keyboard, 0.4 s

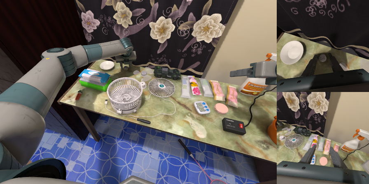R 432 352 412, 3 71 71, 100 0 -5, 60. L -94 586 774, -9 88 46, 98 0 18, 48. Base. Head 17 48. Camera 610, 0 75 66, 100 0 0

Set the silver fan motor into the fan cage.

L> x14
